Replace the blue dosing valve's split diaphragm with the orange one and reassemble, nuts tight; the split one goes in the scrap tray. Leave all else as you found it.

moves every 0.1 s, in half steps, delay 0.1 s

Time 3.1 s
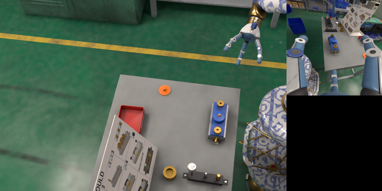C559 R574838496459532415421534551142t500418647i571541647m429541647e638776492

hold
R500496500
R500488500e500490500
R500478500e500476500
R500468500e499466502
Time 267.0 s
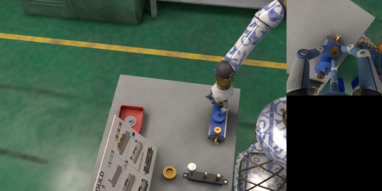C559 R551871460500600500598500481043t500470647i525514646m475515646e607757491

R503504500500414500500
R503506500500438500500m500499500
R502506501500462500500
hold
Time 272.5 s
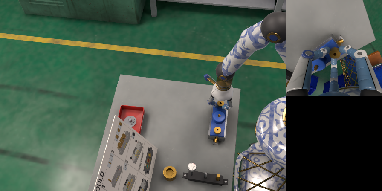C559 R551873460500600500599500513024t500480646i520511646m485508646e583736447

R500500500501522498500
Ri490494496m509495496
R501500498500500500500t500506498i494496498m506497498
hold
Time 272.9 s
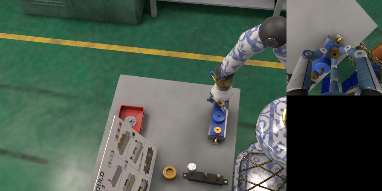C559 R551873460500600500599500489024t500480646i520511646m485508646e581736443

Rt500506497i493495497
R500500500t500504498i496498498m503498498
Rt500501500i499500500m500500499
R500500500500498500500t500499500i501501500m499501500
Rt500499500i501501500m499501500
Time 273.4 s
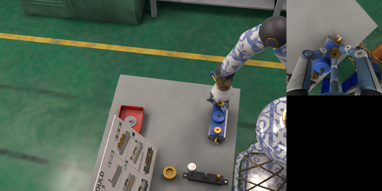C559 R551873460500600500599500489026t500479647i521511647m484508646e581736443

R500498500500490500500t500498500i502501500m498501500
R500494500500474500500t500497500i502501500m497501500
R500492500500452500500t500493500i506504500m492505500
R502492501500428500500i504503500
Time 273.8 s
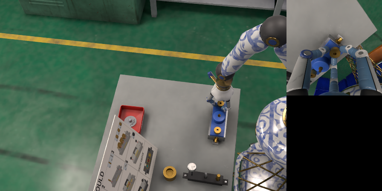C559 R551872460500600500600500503032t500476647i523513647m482510646e582736443

R503496500498406499500i502502500
R503498500497394500500m497502501
R502498501497390500500
R503498503499388502500
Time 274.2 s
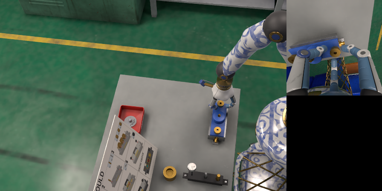C559 R551871460500600500575500566043t500471647i526515647m475514646e584735447

R503498503499388502500
R502500504498388499500e519504537
R500500503498388499500
R499500504497388500500
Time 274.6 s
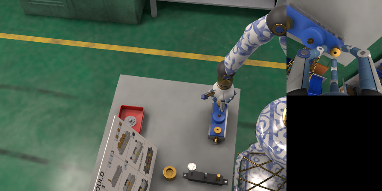C559 R552871460500600500502500600044t500471647i526515647m475514647e588736453

R500500503497388500500
R499500502499388502500
R499500502499388502500e517510538
R499500502500388500500
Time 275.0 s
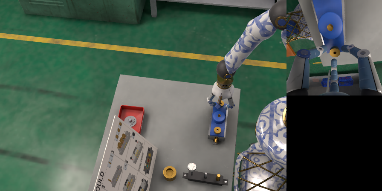C559 R552871461500600500428500569044t500471647i526515647m475514647e591737460

R497500503498388499500
R497500500498388499500
R497500500497388500500e520518541
R497500500499388502500
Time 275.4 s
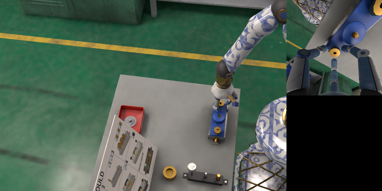C559 R551871461500600500400500494044t500471647i526515647m475514647e595740468

R497500500499386502500
R497500497500386500500e519522540
R497500497500388500500
R500500497500388500500
